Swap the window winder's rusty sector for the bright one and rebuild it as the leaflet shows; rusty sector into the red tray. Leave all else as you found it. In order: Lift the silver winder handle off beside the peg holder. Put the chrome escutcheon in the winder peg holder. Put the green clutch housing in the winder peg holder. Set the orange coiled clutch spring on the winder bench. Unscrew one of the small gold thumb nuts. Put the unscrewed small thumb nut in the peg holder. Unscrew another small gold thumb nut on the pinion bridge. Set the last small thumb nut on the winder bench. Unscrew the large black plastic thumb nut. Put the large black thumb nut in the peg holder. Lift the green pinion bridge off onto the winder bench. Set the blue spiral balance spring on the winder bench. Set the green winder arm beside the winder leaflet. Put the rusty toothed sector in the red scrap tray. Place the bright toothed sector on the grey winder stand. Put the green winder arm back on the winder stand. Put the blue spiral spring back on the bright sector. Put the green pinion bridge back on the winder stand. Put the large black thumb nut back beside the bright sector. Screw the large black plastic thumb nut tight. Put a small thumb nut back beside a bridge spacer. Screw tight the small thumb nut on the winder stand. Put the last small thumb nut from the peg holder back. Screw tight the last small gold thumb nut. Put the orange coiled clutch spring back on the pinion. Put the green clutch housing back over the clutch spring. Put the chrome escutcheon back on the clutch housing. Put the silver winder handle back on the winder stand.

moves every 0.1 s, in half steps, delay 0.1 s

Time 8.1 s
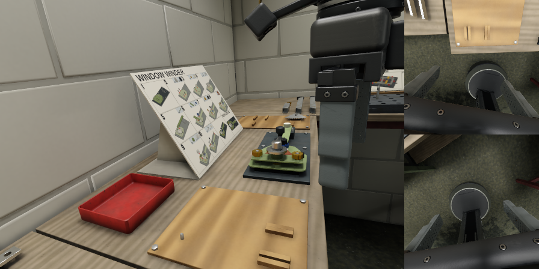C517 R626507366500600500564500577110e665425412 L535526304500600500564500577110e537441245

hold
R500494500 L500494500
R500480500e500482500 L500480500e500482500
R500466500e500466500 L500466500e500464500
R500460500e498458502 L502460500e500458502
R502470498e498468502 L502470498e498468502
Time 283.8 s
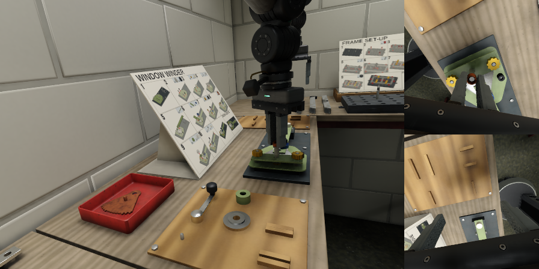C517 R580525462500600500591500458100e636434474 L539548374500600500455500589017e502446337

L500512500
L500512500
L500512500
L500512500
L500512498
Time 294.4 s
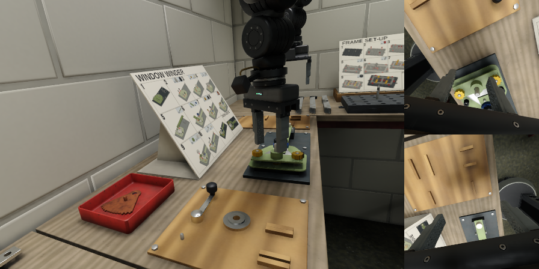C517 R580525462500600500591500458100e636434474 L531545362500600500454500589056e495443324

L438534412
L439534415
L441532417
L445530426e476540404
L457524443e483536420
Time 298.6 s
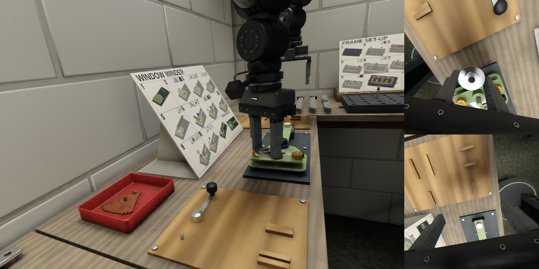C517 R580525462500600500591500458100e636434474 L531545362500600500454500589045e494446324

L536496549
L519508527
L505512507502500500500
L498512500
L498510498
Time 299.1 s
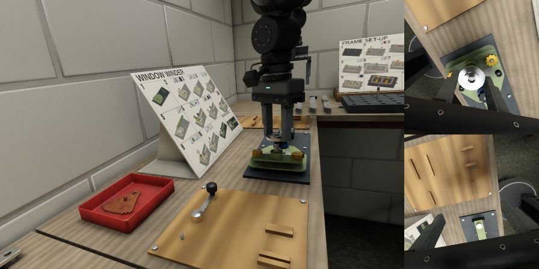C517 R580525462500600500591500458100e636434474 L539544374500600500454500589045e501445336

hold
L502502500
hold
hold
hold
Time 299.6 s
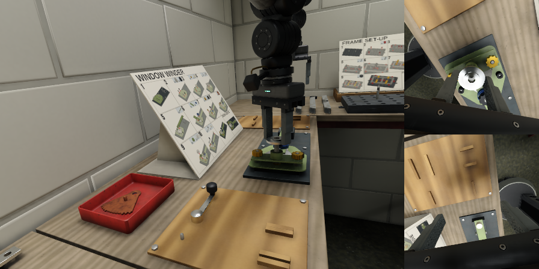C517 R580525462500600500591500458100e636434474 L539545374500600500454500589045e501446336

L498500500
L498502500
L500506498
L500506498
L500506500
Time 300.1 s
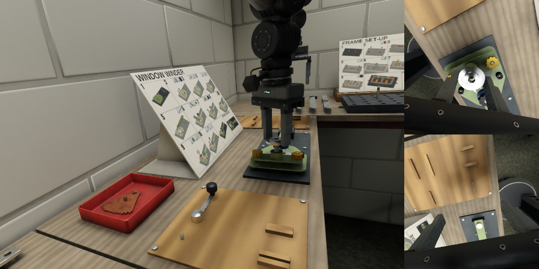C517 R580525462500600500591500458100e636434474 L539546374500600500454500589045e501447336

L500504500
L500506500
L500510498
L500512498
L500512500
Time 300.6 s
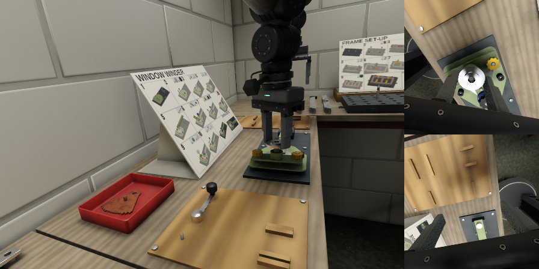C517 R580525462500600500591500458100e636434474 L539548374500600500454500589045e501448336

L500510500
L500510500
L500510500
L500508500
hold
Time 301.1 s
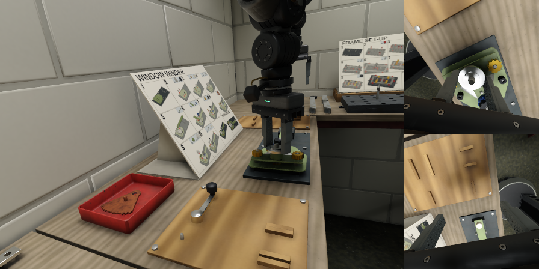C517 R580525462500600500591500458100e636434474 L539551374500600500454500589045e501451337

hold
L500502500500500500512
hold
hold
hold
hold
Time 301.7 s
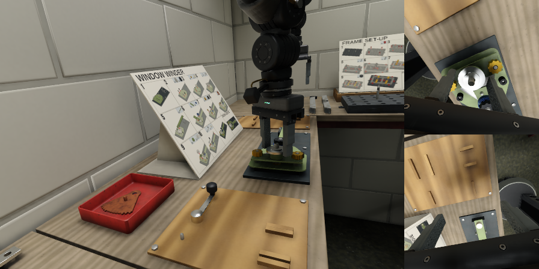C517 R580525462500600500591500458100e636434474 L539551374500600500454500589057e501451337

L500498498
hold
hold
L500500500
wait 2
L498482498500494500500
L493466494500482500500
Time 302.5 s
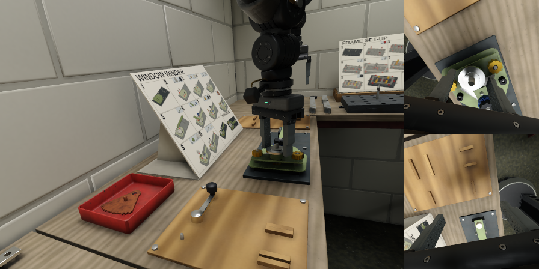C517 R580525462500600500591500458100e636434474 L539551374500600500454500589057e501451337

L480470487500454500500
L470488479500428500500
L463500473500412500500
L461506471500408500500e476508462
L461508471500406500500e478508462
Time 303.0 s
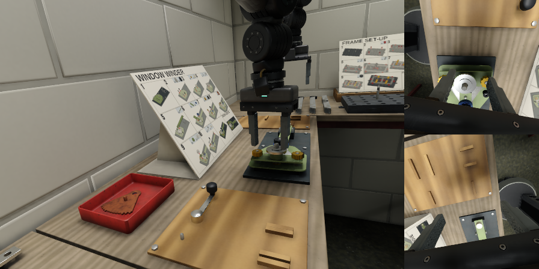C517 R580525462500600500591500458100e636434474 L532547369500600500415500553057e497449330

L461508473500404500500
L461508473500404500500
L461508473500406500500
L461508471500406500500
L461508471500406500500e481510457
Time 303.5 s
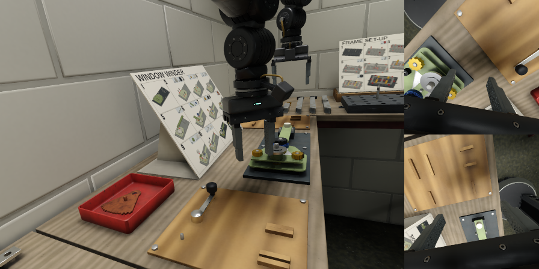C517 R580525462500600500591500458100e636434474 L522549362500600500404500471057e490452319

L461508471500406502500e484508460
L461508473500404502500e484510460
L463508473500406500500e485512458
L461508473500406500500
L461510471498406500500
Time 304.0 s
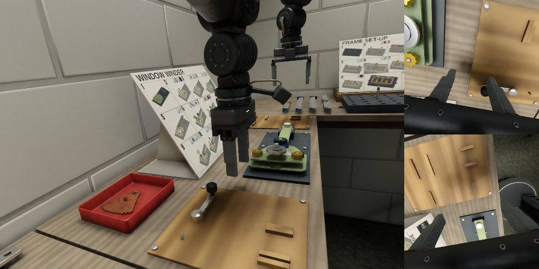C517 R580525462500600500591500458100e636434474 L512551354500600500458500409057e486455308

L461508471500406500500
L461508473500406500500
L463508473500406500500e492508461
L461508473500404500500
L463508473500406502500
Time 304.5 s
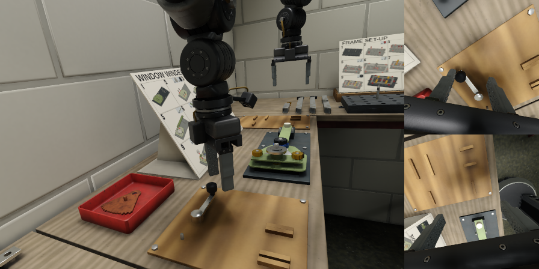C517 R580525462500600500591500458100e636434474 L503553347500600500541500409057e483459296

L463510473500410500500
L466512476500420500500
L475518482500440500500
L486524489500464500500
L495516495500482500500
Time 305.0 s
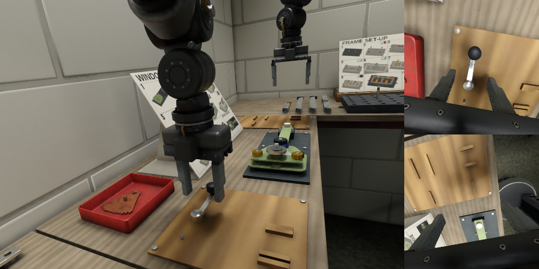C517 R580525462500600500591500458100e636434474 L495557341500600500589500455057e482463287

L498506498
L500500500
hold
hold
L500510500500502500470
L500522500e501508506
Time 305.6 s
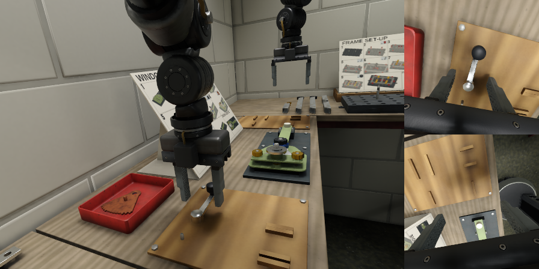C517 R580525462500600500591500458100e636434474 L494558341500600500591500459057e482465286

L500526500500502500500
L500520502500502500500
L502512500
hold
L500500500
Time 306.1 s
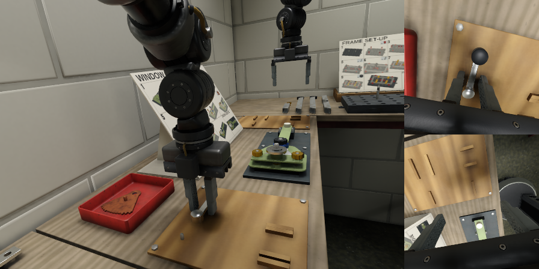C517 R580525462500600500591500458100e636434474 L494564341500600500591500458027e482468288

hold
hold
L500500500500500500474
hold
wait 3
L507482506
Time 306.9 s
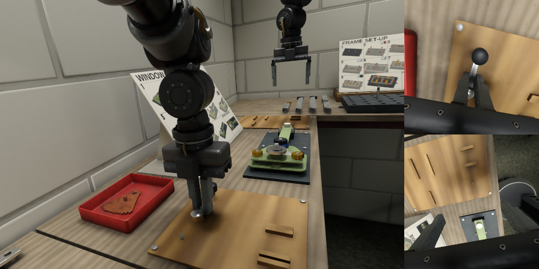C517 R580525462500600500591500458100e636434474 L494564341500600500591500458011e482468288

L519466515
L542458532
L566460552e511470570
L580462563e519454590
L585464568e527452600
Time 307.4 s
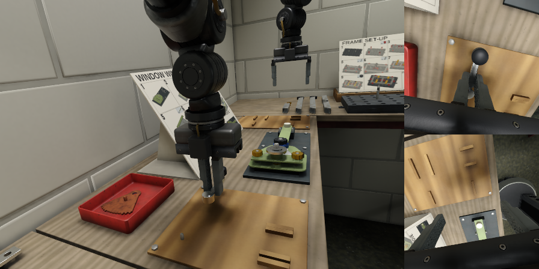C517 R580525462500600500591500458100e636434474 L502556347500600500591500458011e482463295

L586466566
L586464566500500500500
L584468566e543474594
L583468568e555452594
L584468566e560454589
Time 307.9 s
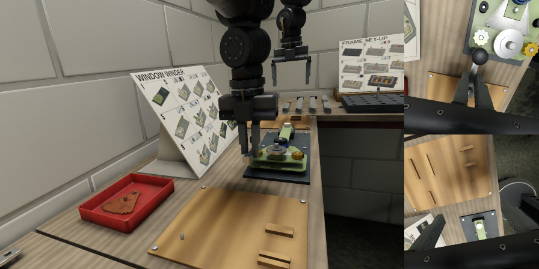C517 R580525462500600500591500458100e636434474 L523547365500600500591500458011e491454320

L580470563e556470578
L565486549
L540502532
L519510515
L505512505
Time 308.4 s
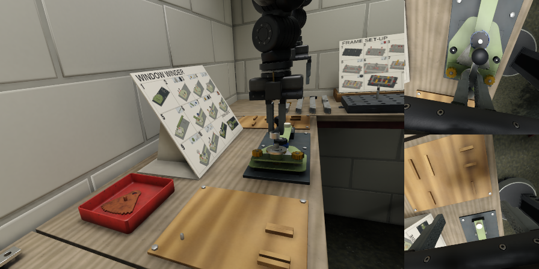C517 R580525462500600500591500458100e636434474 L541543379500600500591500458011e503448339

L500512500
L498510498
hold
hold
L500500500
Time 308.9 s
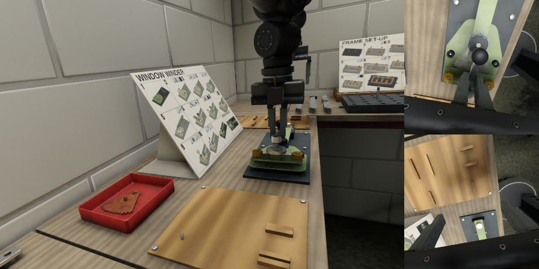C517 R580525462500600500591500458100e636434474 L541545379500600500591500458011e503450340

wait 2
L500500500500498500500
L500502500500496500500
L500504500
L500506500500498500500
L500506500
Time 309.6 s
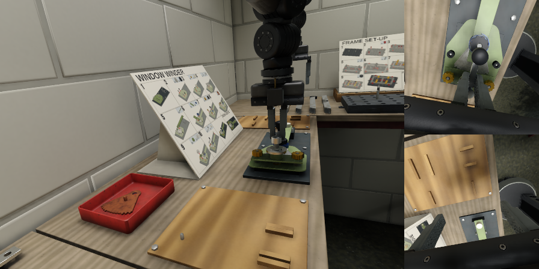C517 R580525462500600500591500458100e636434474 L541546380500600500591500459011e503450340

L502506498
L502506498
L500510500
L500510500
L500508500
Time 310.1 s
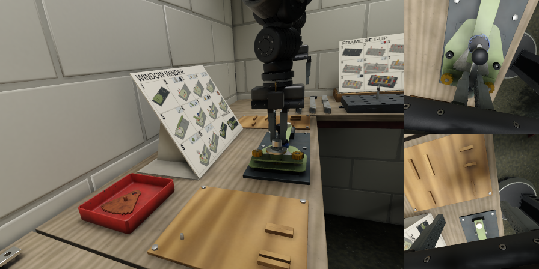C517 R580525462500600500591500458100e636434474 L541548380500600500592500460011e503452341

L500504500
L500502500
L500500500
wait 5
L500506500
L500510500
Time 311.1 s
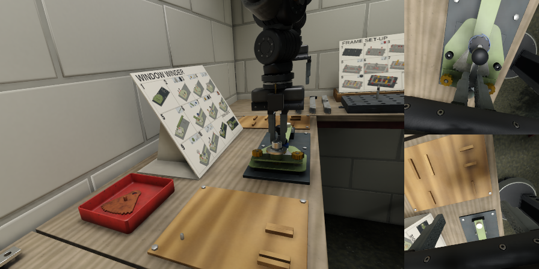C517 R580525462500600500591500458100e636434474 L541549380500600500592500460011e503453341

L500516500
L500520500
L498520498
hold
hold
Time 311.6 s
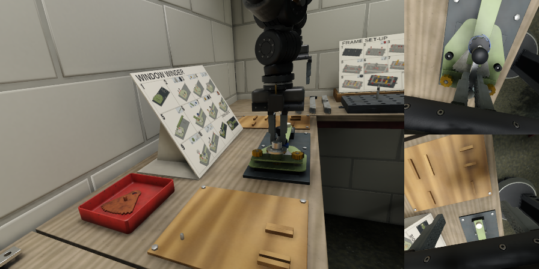C517 R580525462500600500591500458100e636434474 L541549380499600500592501460011e503453342

L500512498
L498506498
L498500498
L500494498
L500494498
hold
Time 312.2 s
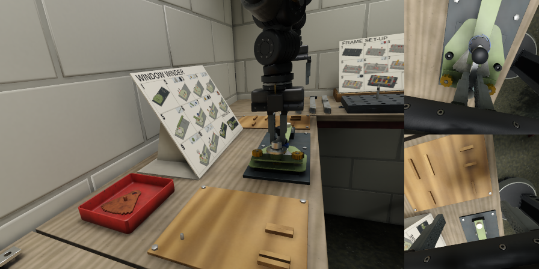C517 R580525462500600500591500458100e636434474 L541549380500600500592500460011e503453341

hold
L502498498500500500500
hold
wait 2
L500500500500500500500
hold
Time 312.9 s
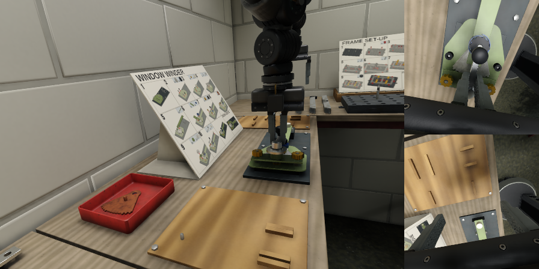C517 R580525462500600500591500458100e636434474 L541549380500600501591500460011e503453340

hold
hold
L500498498500500500515
L500496498498500500500
hold
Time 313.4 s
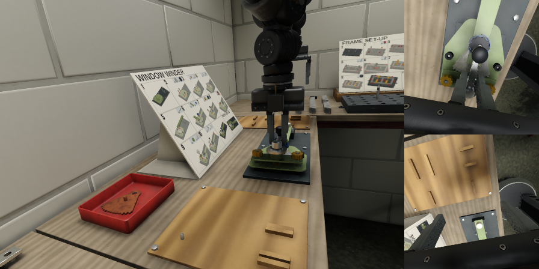C517 R580525462500600500591500458100e636434474 L541549380500600501591500460024e503453340

L500498500
hold
hold
L497484495500500502540
L493466486500500502540
L484454464500500500540
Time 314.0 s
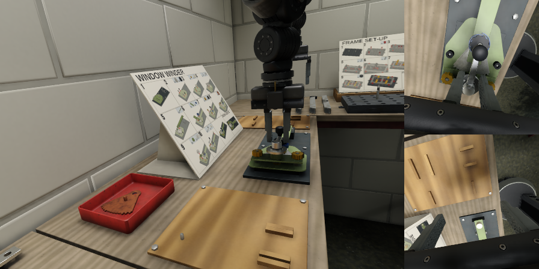C517 R580525462500600500591500458100e636434474 L541546379500600500591500460030e503452340

L472452441500500500540
L462454422500500500540
L458456415500502500534
L457458410e463460401
L458458413e469460399
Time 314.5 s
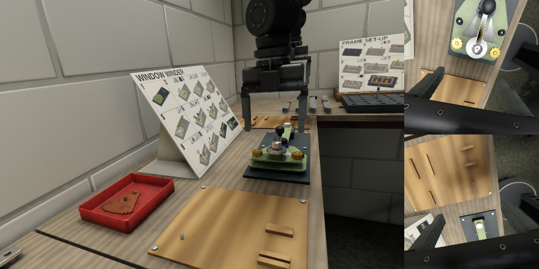C517 R580525462500600500591500458100e636434474 L533534362500600501591501459100e495443324

L463460418e475466400
L467464427498502500500e488462409
L473474445e499458430
L482482463e501470451
L492490482e499488475
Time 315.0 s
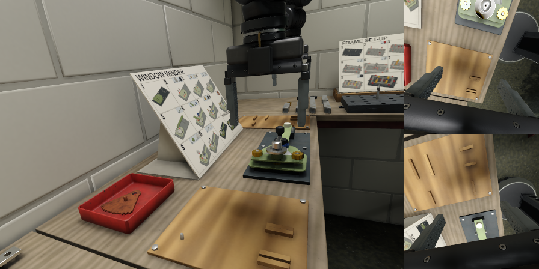C517 R580525462500600500591500458100e636434474 L525526343500600500591500458100e491433300

Le500496492
hold
hold
hold
hold
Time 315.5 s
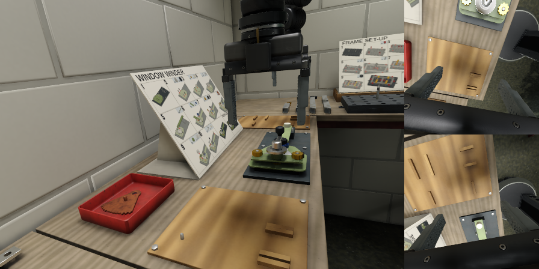C517 R580525462500600500591500458100e636434474 L524525342500600500591500458100e491431297

hold
hold
hold
hold
hold
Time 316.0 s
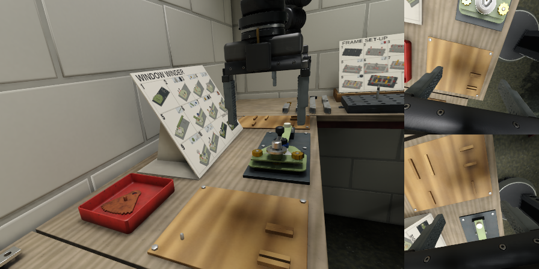C517 R580525462500600500591500458100e636434474 L524525342500600500591500458100e491431297

done
